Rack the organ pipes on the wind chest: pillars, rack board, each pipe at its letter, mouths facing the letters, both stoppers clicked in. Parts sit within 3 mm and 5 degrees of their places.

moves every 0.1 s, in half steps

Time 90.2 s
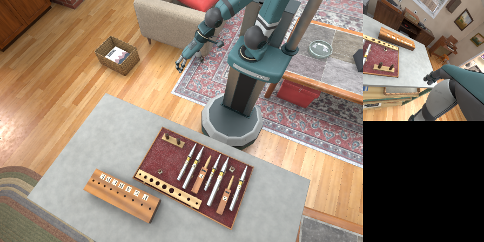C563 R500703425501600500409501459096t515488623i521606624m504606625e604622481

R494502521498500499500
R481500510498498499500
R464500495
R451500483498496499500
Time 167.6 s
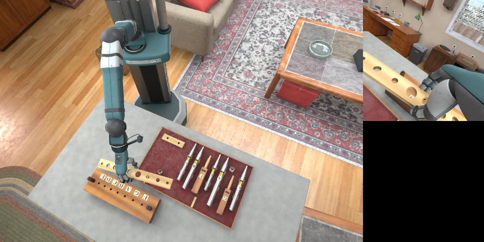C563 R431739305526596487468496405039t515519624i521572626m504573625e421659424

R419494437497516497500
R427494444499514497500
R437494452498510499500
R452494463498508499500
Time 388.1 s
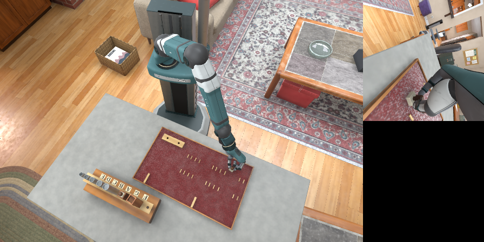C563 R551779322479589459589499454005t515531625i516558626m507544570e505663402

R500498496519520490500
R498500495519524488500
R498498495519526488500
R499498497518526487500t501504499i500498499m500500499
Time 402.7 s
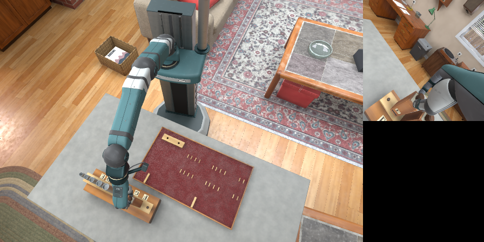C563 R439717277503600505480505402004t516533625i516560626m507545565e455666391

hold
hold
Rt500510497i501490497
Rt501515495i502485495m500500499
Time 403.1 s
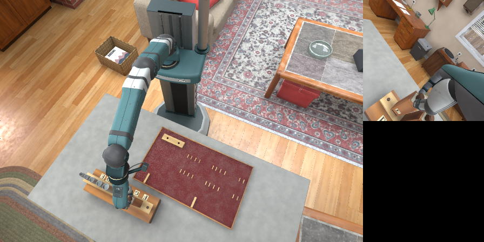C563 R439717277503600505480505402004t515534624i516560626m507545566e455666391

Rt501517494i503484494m500500498
Ri503484494m500500497
Rt501516495
hold
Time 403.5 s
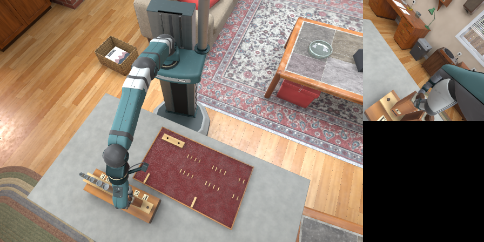C563 R439717277503600505480505402003t515535624i516560626m507545564e455666391

hold
R500504500
R501508503
R501510503
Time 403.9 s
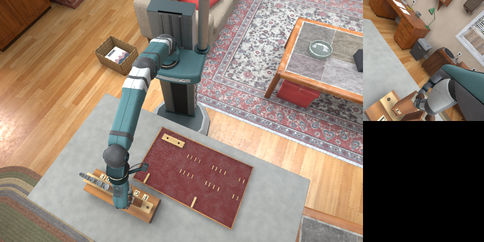C563 R439718277503600505480506402003t515535624i516560626m507545563e455666391

R502508501
R500508500
hold
hold
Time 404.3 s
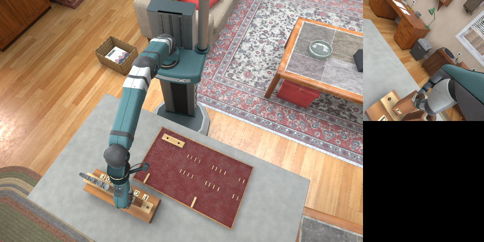C563 R439718277503600505480505402003t515534624i516559625m507545563e455666391

R500502500t503516495
R500498500
R500494500
R498490499
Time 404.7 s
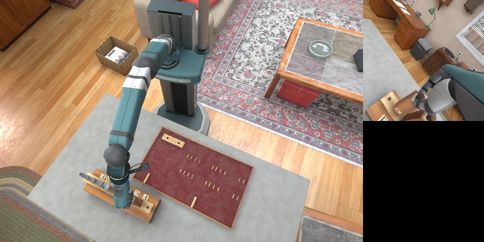C563 R439718277503600505480506402003t515534624i516559625m507545563e455666391

hold
hold
hold
R500502500t502514495i501486495
R499504502t502512496i501488496m500501499
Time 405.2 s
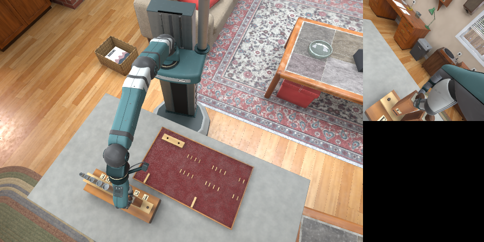C563 R439717277503600505480505402003t515534624i516559625m507545563e455666391

R497506501t502510497i501490497
R497504501t502509498i502491498
Rt501508498i501492498
Rt501507498i501493498
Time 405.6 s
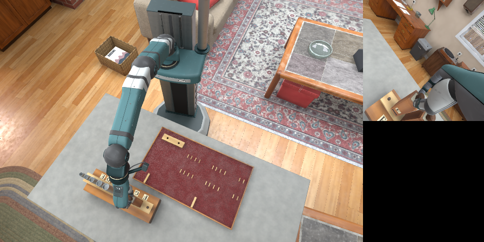C563 R439718277503600505480505402004t516534625i516560626m507545562e455666391

Rm500499501
hold
Rt501505499i501495499
Rt500502500i500498500m500501500
Rt500499500i500501500m500501499
Rt500497500i499503500
Rt500495500i499505500
Rt500494499i500506499m500498503
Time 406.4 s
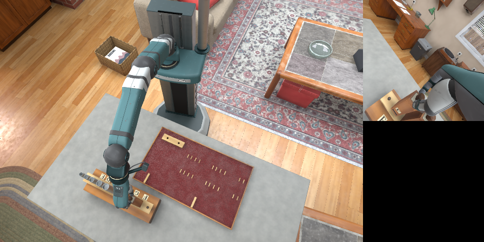C563 R439718277503600505480505402008t516531625i515562626m507546562e455666391

Rt500497499i500503499m500497505
Rt499499500m499499505
Rm499500504
Rm500500503
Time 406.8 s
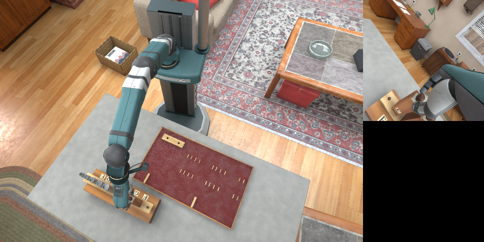C563 R439718277503600505480505402013t515527624i515566625m506543568e455666391

Rm500500506
hold
Rm500501504
R500496500t500494500i500506500
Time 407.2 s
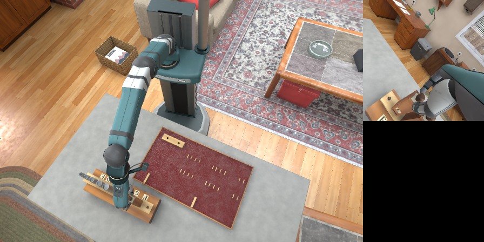C563 R439718277503600505480505402013t515527625i515567625m506543573e455666391

R500480500t500482500i500517500
R502462505t500478500i500522500
R512452526500498500500
R519458552
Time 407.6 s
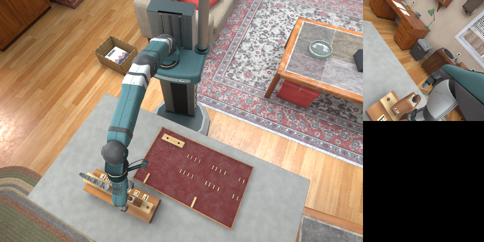C563 R440712279503600505481505402043t515508625i515587625m507544574e455662393

R508484576494508498500
R489516590489518494500
R467544597486526491500
R450564597483534487500
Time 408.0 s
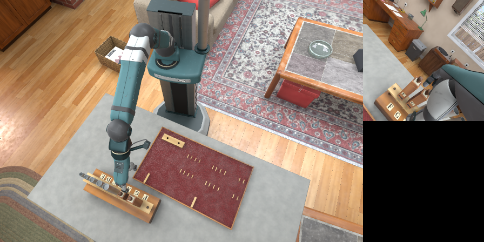C563 R438713297507600497470499404047t515505625i515589625m507544574e457642412

R440574597480538484500
R437576598480538484500
R437576598480538486500
R437574598478538485500
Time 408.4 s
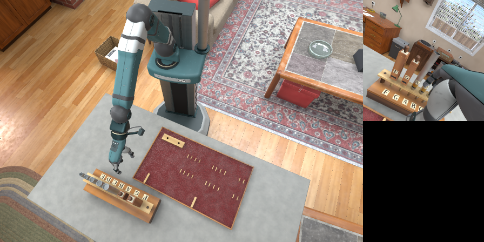C563 R426729316515596478444490418047t515504625i515589625m507544574e454634424

R437574598476540484500
R437576598475540486500
R440570591477536487500
R445564582481532488500
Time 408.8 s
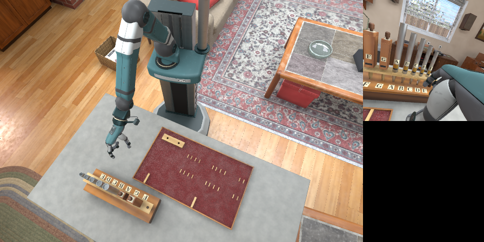C563 R415742334516590459424484437047t515504625i515589625m507544574e449633427

R456550565484526492500
R467536547487520495500
R480522529493512497500
hold
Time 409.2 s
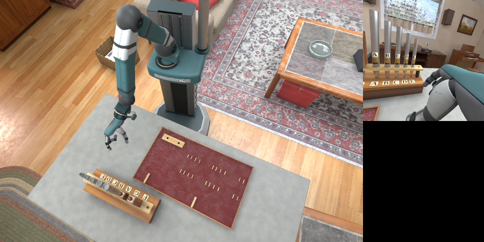C563 R407751346513583446413483453047t515504625i515589625m507544574e444636425

hold
hold
R496476494503498503500t500507500i500491500
R493448489504494506500t500510500i500487500
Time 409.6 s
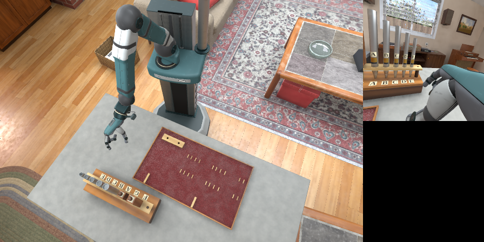C563 R407750346512584446414482453045t515506625i515588625m507544574e445635426

R493416485508492507500t500510500i500488500
R489396479511488511500t500509500i500488500
R483384466515482516500t500509500i500490500
R478386455521476523500t500509500i500495500
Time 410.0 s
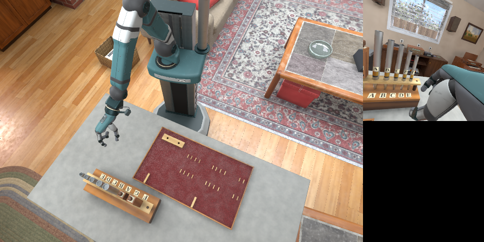C563 R404730341509588454420479444025t515518625i515572625m507544574e452628437

R475416443526470527500t500499500
R469450435528466532500t501503499i501494499m500500499
R467480430528464532500t500504500i500498500m500500501
R467494430528462532500t500505499i500498499m499500500
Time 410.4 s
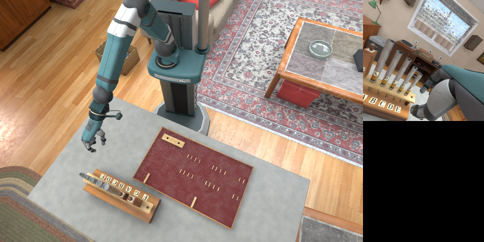C563 R397717329497597474441477422018t515522624i516567625m507544574e450630434

R468500432528460532500t500506499i500497499m500500497
R470500433526460533500t500501500i500499500m499500500
R470500433527460531500t500504500i500497500m500500499
R469500435527460531500t500503500m500500497
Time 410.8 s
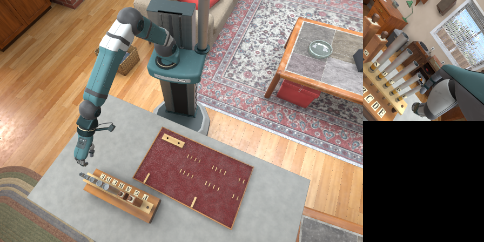C563 R391717317481598489467484407014t515526624i516565625m506544573e444638421

R471502440524462528500t500499500i499502500m500500501
R475502448520466525500i499503501
R481500461514474518500m500500502
R487500472508482514500m500500501
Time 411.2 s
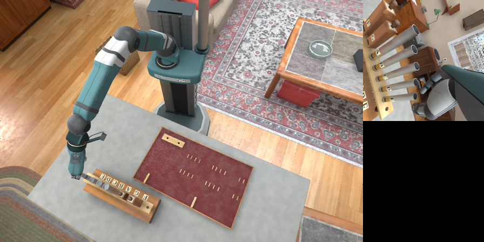C563 R384718305464593499496497400014t515526624i515567625m506544573e440648410

R495500485503490508500m500500501
hold
hold
R498504499500504496500
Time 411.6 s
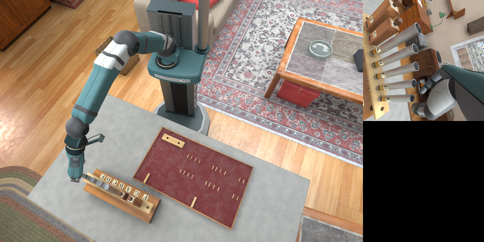C563 R383718302460592499502500400015t515526624i515568626m506543574e439650409

R496510499498508493500
R496516499499510491500
R498518499499510491500
R498522499500506494500
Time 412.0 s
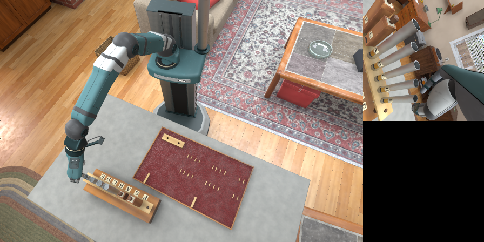C563 R382721302465594501495500400015t515526624i515568626m506543574e438652407

R498526499
R498526499
R500524500
hold
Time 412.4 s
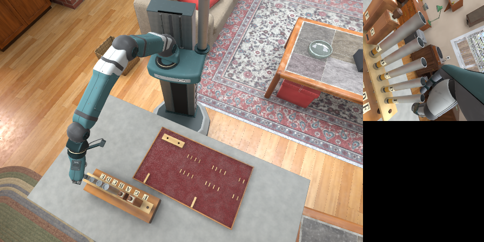C563 R382725302466594502494500400015t515526624i515568626m506543574e437653406

R500506500
hold
hold
Rt500504500i500494500
hold
